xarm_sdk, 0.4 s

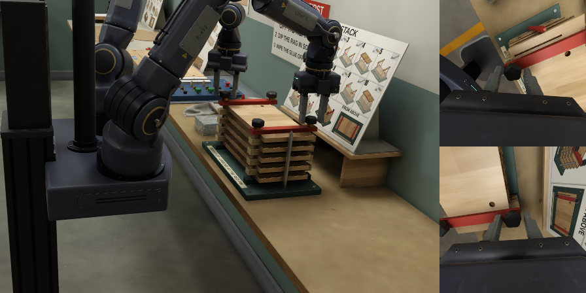R 537 -124 193, 0 0 -100, 100 -7 0, 42. L 384 123 193, 0 0 -100, 87 -50 0, 42. Base. Camera -149 -1287 606, 33 87 -36, 94 -32 8
right.set_servo_cartesian([537.1, -123.8, 193.3, 179.9, 0.0, 86.1])
right.set_gripper_position(324)
left.set_servo_cartesian([384.4, 123.1, 193.1, -179.9, 0.0, 60.3])
left.set_gripper_position(322)
base.move(0.0, 0.0, 0.0)

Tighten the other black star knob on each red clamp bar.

right.set_servo_cartesian([537.0, -124.9, 193.4, 180.0, -0.1, 140.4])
left.set_servo_cartesian([384.3, 123.2, 193.7, -180.1, 0.0, 114.0])
